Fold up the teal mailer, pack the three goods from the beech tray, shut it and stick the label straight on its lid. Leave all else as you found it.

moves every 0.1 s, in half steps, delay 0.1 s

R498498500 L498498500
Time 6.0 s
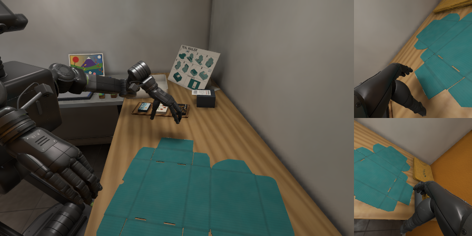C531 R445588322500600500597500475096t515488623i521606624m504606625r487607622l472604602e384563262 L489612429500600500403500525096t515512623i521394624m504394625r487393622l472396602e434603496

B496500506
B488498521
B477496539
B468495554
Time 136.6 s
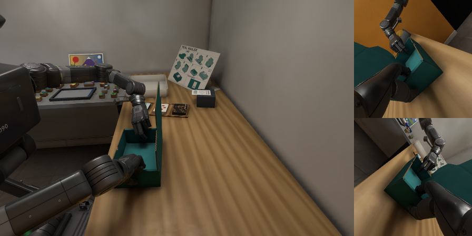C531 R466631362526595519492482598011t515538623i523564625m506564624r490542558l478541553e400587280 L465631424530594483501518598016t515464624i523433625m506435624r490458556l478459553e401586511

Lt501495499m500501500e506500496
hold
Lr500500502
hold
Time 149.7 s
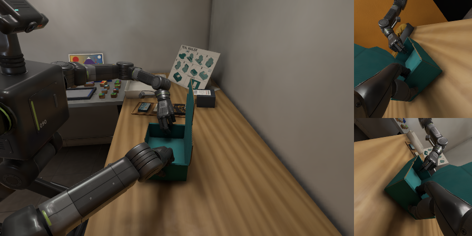C531 R489629369525595516497484599006t515539623i523560623m506560623r490543556l478542551e425584283 L491629431526595483505516599006t515461624i523441624m506441623r490457556l478458551e428585517

R498504506 L496506494
R500508506 L498510494
R500508506 L498510492
hold
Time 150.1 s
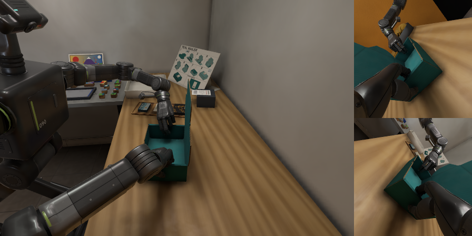C531 R489631369525595516497484599006t515539623i523560623m506560623r490543556l478542551e425585284 L491631431526595483505516599006t515462624i523441624m506441623r490457556l478458551e428586517

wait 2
Rt501513495i500498500m500498499 Lt501487495
Rt500504499i500499500m500499500 Lt500495499i500501500m500501500
Rt500499500i500501500m500501500 Lt500501500i500499500m500499500
Rt500499500i500502500m500502500 Lt500501500i500498500m500498500
Rt500499500i500503500m500503500 Lt500501499i500497500m500497500
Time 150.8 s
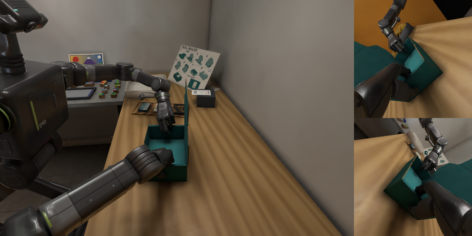C531 R489631369526595516497484599009t514536624i523560623m506560623r490543556l478542551e425585284 L490631430526595483506516599009t515465624i522441624m506441623r490457556l478458551e428586517

Rt500499499i500503500m500503500 Lt500500499i500497500m500497500
Rt500494500i500507501m500506501r500499501l500499501 Lt501505500i500493501m500494501r500501501l500501501
Rt501486500i501511502m500510502r500499502 Lt501515500i501487502m500488502r500500503l501503503
R498498500t501484500m500508502r500498506l501498505 Lt501523500i501481502m500482502r500501504l500501504
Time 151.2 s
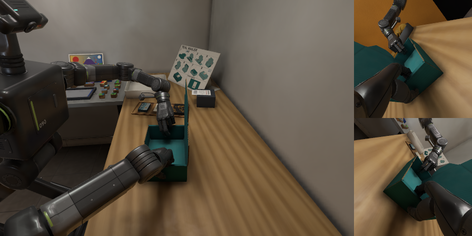C531 R489631369525595517497484599019t514532624i523566624m506565623r490542556l478541551e426585284 L490631430526595483506516598019t515469624i523435624m506436624r490458556l478459551e428586517

Rt501491500i501505501r500499504l501499503 Lt500522500i501480501m500480501r500500506l501501503
Rt500498500i501500500r500498504l501499506 Lt500518500i500480500m500480500r500502507l501500506
Ri500499500r500498504 Lt500516500i500482500m500481500r500501506l501501504
Rl500499504 Lt500513501i500482499m500482500r500501505l501500504
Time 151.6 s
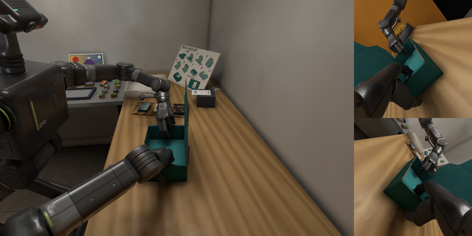C531 R489631369526595517497484599037t515520624i524572625m506572625r490540561l479539557e425585284 L490631430526595482506517598069t515494624i524410626m506411625r490459563l479461557e428586517

Rr500500503l500500502 Lt500513499i500487498m500486500r500500506l500500502
Rm500501500r500501504 Lt500509499m500493500r500501506
Li500499500
Rr500501504 Li500501501
